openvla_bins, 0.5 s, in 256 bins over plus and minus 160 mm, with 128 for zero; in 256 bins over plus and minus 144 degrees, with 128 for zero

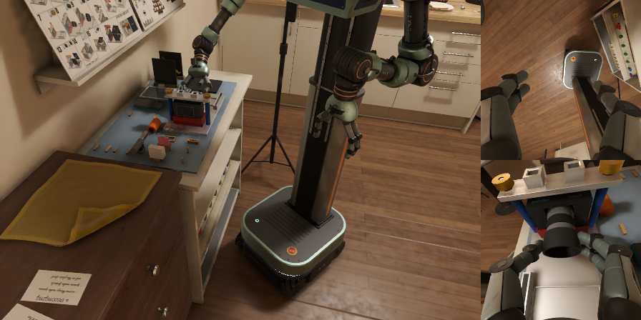R -188 -269 1412, -11 96 -25, -98 -7 18, 49, tips 0 -33 145, 12 32 146, -12 35 147. L 264 -50 967, -2 77 63, -65 -49 58, 100, tips 0 60 146, 12 -58 147, -12 -58 147. Base. Camera 789, 2 -77 -63

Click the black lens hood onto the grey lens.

129 127 129 128 128 128 70 128 128 128 128 128 128 128 128 128 128 128 128 128 128 128 203 128 128 128 128 128 128 128 128 128 128 128 128
